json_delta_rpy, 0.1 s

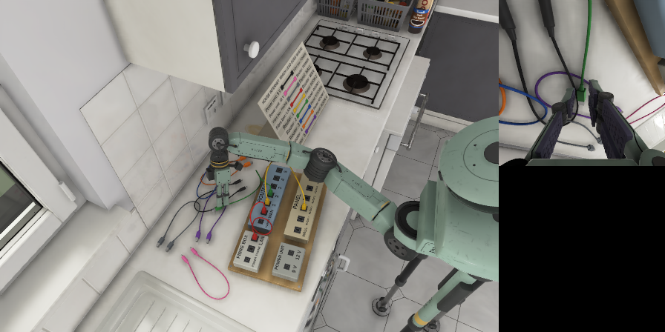R 868 0 41, -7 37 -93, -66 68 32, 21. Base. Camera 458 652 1197, 25 -56 -79, -94 -33 -6

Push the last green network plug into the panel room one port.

{"arm": {"position": {"x": 0.3, "y": 1.8, "z": -5.4}, "rotation": {"roll": 0.5, "pitch": 0.1, "yaw": -0.3}, "grip": 0.00}}
